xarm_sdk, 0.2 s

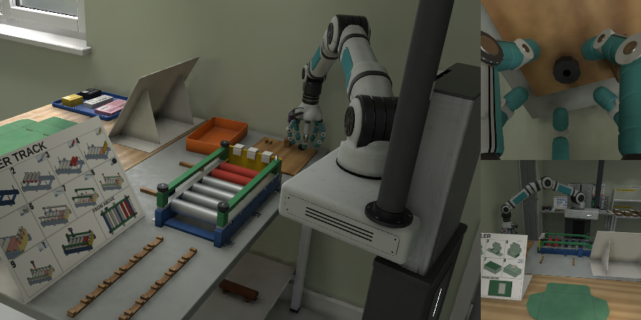R 490 -531 46, 0 0 -100, 46 -89 0, 70, tips 0 -43 147, 41 -14 147, 25 35 146, -26 35 146, -41 -14 146. Base. Camera -289 1046 756, 51 -75 -42, -81 -58 7
arm.set_servo_cartesian([490.1, -531.4, 46.1, 180.0, -0.2, 27.6])
arm.set_gripper_position(379)
arm.move_thumb(0.0, -43.2, 146.8)
arm.move_index(41.1, -13.6, 146.9)
arm.move_middle(25.3, 35.2, 146.4)
arm.move_ring(-25.7, 34.7, 146.3)
arm.move_little(-41.3, -13.7, 146.2)
base.move(0.0, 0.0, 0.0)

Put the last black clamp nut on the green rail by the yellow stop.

arm.set_servo_cartesian([490.1, -531.3, 46.0, 180.0, -0.1, 27.7])
arm.set_gripper_position(340)
arm.move_thumb(0.0, -37.7, 146.8)
arm.move_index(35.6, -11.1, 146.9)
arm.move_middle(22.3, 31.2, 146.4)
arm.move_ring(-22.6, 31.2, 146.3)
arm.move_little(-36.8, -12.1, 146.2)
base.move(0.0, -0.1, 0.0)
